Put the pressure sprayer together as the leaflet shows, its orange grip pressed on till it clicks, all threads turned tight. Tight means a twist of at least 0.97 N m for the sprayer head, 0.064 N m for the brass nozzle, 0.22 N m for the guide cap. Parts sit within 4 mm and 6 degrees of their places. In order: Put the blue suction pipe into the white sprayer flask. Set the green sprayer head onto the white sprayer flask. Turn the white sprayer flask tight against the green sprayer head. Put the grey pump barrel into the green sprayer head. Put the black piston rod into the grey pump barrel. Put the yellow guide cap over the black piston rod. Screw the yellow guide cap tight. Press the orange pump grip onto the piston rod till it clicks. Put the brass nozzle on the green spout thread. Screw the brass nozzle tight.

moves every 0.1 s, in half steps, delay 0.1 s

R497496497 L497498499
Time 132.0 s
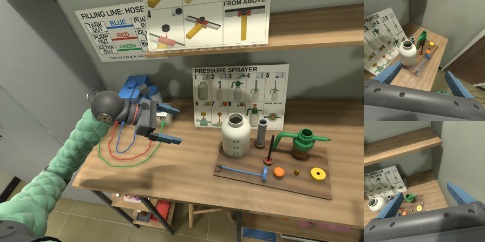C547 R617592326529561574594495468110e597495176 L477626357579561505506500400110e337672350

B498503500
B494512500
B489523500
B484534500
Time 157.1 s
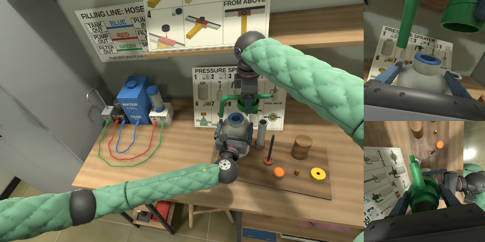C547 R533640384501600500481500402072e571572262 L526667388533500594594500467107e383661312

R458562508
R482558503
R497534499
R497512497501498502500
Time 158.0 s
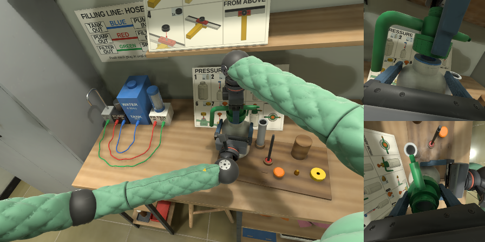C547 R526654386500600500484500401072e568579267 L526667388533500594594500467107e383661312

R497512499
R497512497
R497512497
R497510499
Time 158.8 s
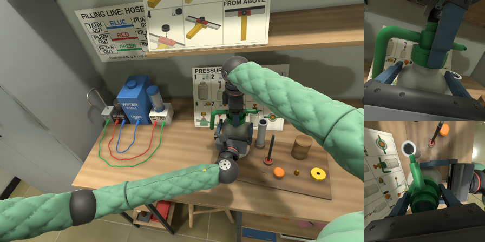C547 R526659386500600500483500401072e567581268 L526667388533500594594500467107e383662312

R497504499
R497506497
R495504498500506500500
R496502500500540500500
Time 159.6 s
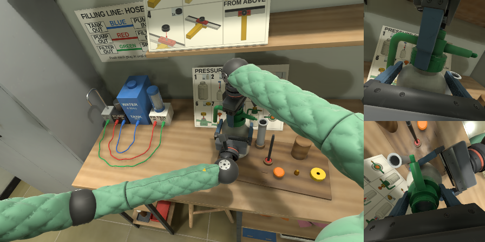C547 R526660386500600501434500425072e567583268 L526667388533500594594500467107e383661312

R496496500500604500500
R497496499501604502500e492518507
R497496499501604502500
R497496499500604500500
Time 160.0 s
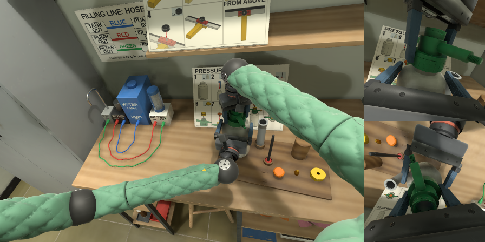C547 R526660386500600501401500490072e566586267 L526667388534500594594500466107e383661312

R496494500500602500500e490520508
R495494498501602502500
R497494497501598502500
R497494497501574502500e491514510
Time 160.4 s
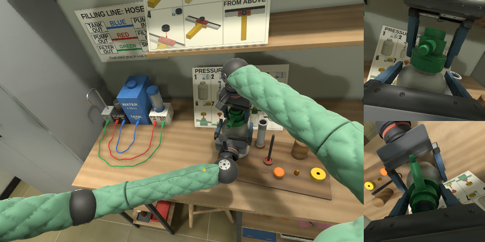C547 R526661386501600501419500559072e565589266 L526667388533500594594500467107e383662312

R496492500501546502500
R496492500500524500500
R496494500500510500500 L497498499499500498510
hold
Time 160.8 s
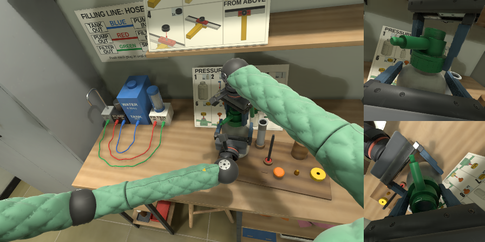C547 R526661386501600500441500581072e565590266 L526667388533500594594500467107e383661312

R495492498501494502500 L497496499
R495492498501456502500 L497490499
R497494499502414499500 L497484499
R497494499502392499500e499486513
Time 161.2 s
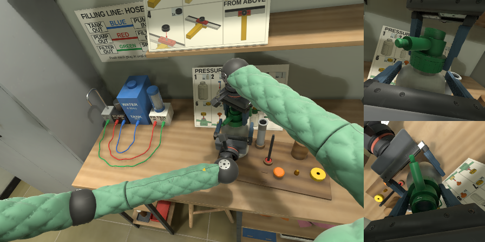C547 R526660386500600501426500567072e565590266 L526667389533500594594500467110e383661312

R497494499499390498500 L497492497
R497494499499390498500
R496494500502388499500e497490514
R497494497502388499500
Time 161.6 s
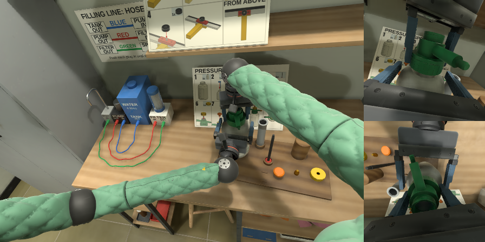C547 R526660386500600501400500493072e566587267 L526666388533500594594500467110e383661312

R497494497502392499500
R497494497500392500500e496490517
R497494499499390498500
R497494499501388497500
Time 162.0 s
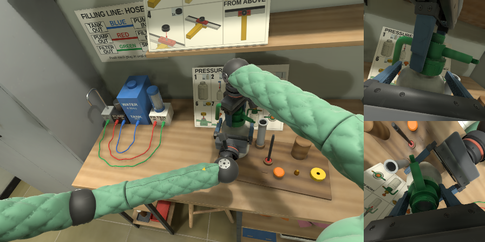C547 R526660386499600500436500424072e567584267 L526666388533500594594500467110e383661312

R495494498502396499500e496496512
R497494497500424500500 L497502499
R497494499500454500500 L497508499
R497496499500480500500
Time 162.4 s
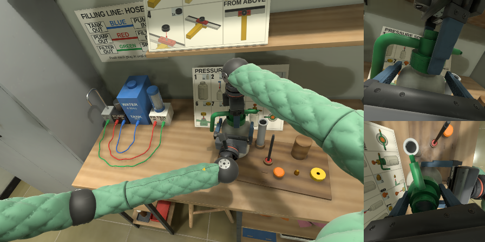C547 R526660386499600500494500400072e567581268 L526667388533500594594500467110e383661312

R497494499500490500500
hold
hold
L495496498500500500480
hold
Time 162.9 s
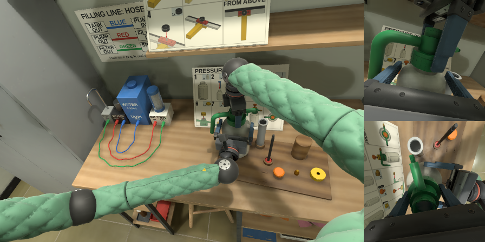C547 R526660386499600500501500400072e567581268 L526667388533500594594500467110e383661312

L497496499
hold
R497494497500508500500
R497494497500544500500e494506511
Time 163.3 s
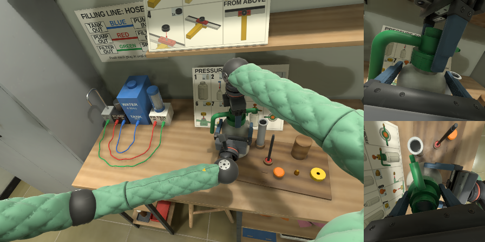C547 R526660386499600500501500400072e567581268 L526668388533500594594500467107e383661312

R495496498500586500500
R496496500500608500500
R497496499500610500500e491518510
R497494499498612501500
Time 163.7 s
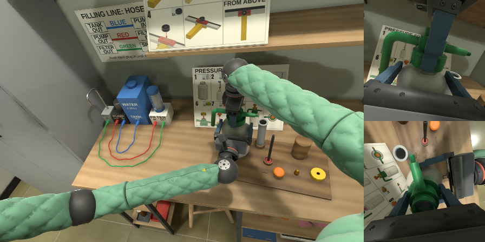C547 R526661386500600501453501412072e567583267 L526668388534500594594500466107e383661312

R497494499499612503500
R497496497500612500500
R497496497500612500500e491518510
R495494498498612501500
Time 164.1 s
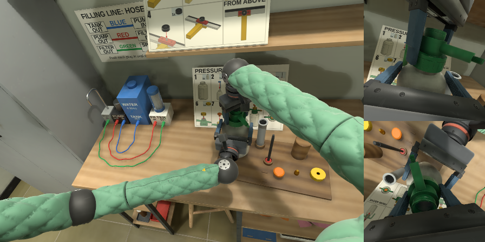C547 R526661386500600501404501472072e566586267 L526668388534500594594500466107e383661312

R495494498499612503500
R495496498501612502500e490520508
R497496497500606500500
R497494497498578501500
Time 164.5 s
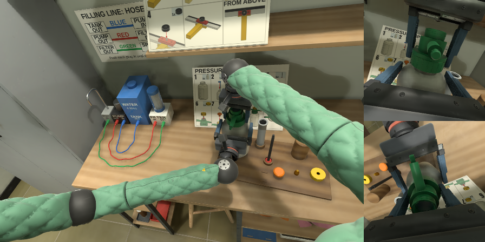C547 R526661386501600501413500550072e566589266 L526668388534500594594500466106e383662312

R495494498498548501500
R495494498500522500500
R495494498500510500500 L497496499500500500510
hold
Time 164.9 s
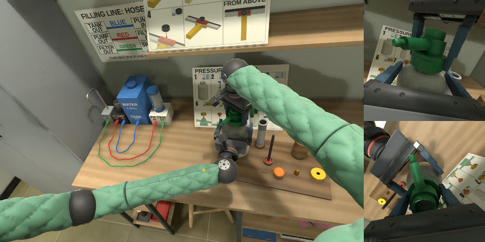C547 R526661386501600501440500580072e565591266 L526668388534500594594499466106e383662312

R496494500500494500500
R498494501500456500500 L497490499
R497494499500414500500e499486513 L497484499
R497494499500392500500
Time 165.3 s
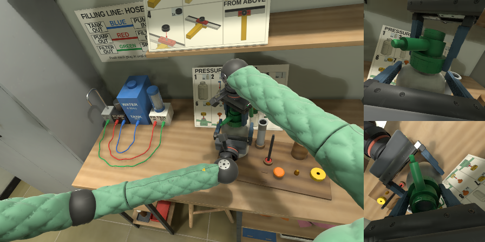C547 R526661386501600501432500573072e565591266 L526667388534501594594500466110e383662312

R497494499502390499500
R497494497502392499500
R497494497502390499500e499486513
R496494500500392500500
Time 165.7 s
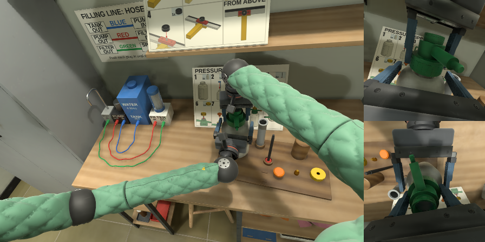C547 R526661386500600501400500503072e566587266 L526666388534501594594500466110e383661312

R496494500499388498500
R497494499502390499500
R497494497502390499500e497490514
R497494497502392499500
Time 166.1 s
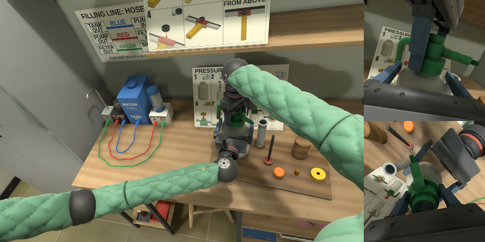C547 R526661386499600501428500430072e566584267 L526666389534501594594500466110e383661312

R497494497502398499500
R497494497500424500500 L497502499
R497494499500454500500 L497508499
R497494499500480500500
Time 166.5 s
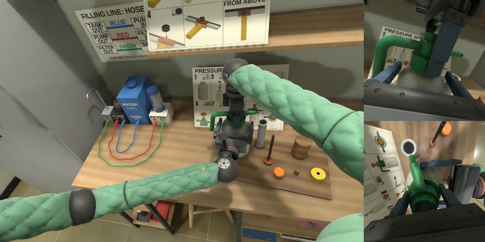C547 R526661386499600500491500400072e567582268 L526666388534501594594500466110e383661312

R497494499500492500500
Re494498513
hold
hold
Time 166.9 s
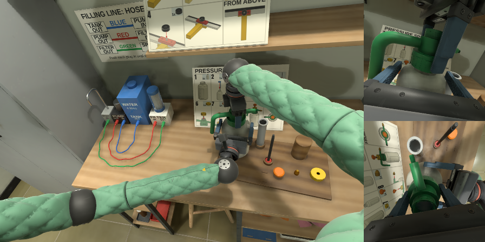C547 R526661386499600500501500400072e567581268 L526667389534501594594500466110e383661312

hold
hold
L497496499500500500480
hold
hold
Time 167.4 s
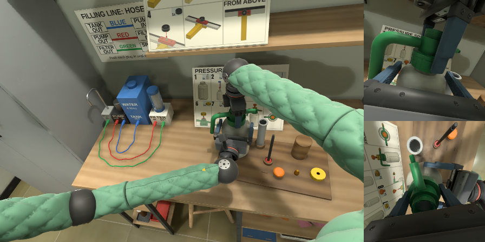C547 R526661386499600500501500400072e567581268 L526668389534501594594500466107e383661312

hold
R497494497500522500500
R497494499500566500500
R496496500500600500500
